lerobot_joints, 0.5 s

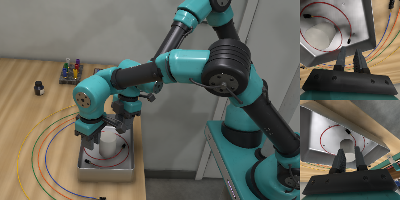R joints -29 34 110 -19 37 7, 566 -11 110, 10 18 -98, -60 80 8, 25. L joints -21 44 87 -22 58 -2, 675 76 110, -1 0 -100, 60 80 -1, 23. Camera 669 817 807, -18 -80 -57, -98 14 11
{"right_j1.pos": -28.6, "right_j2.pos": 34.3, "right_j3.pos": 110.2, "right_j4.pos": -19.0, "right_j5.pos": 36.9, "right_j6.pos": 6.8, "right_grip.pos": 27, "left_j1.pos": -21.1, "left_j2.pos": 44.2, "left_j3.pos": 87.1, "left_j4.pos": -21.7, "left_j5.pos": 58.5, "left_j6.pos": -2.4, "left_grip.pos": 24}

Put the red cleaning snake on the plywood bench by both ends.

{"right_j1.pos": -28.8, "right_j2.pos": 35.0, "right_j3.pos": 110.5, "right_j4.pos": -19.5, "right_j5.pos": 35.8, "right_j6.pos": 7.5, "right_grip.pos": 27, "left_j1.pos": -21.0, "left_j2.pos": 44.7, "left_j3.pos": 87.9, "left_j4.pos": -22.1, "left_j5.pos": 57.2, "left_j6.pos": -2.0, "left_grip.pos": 24}
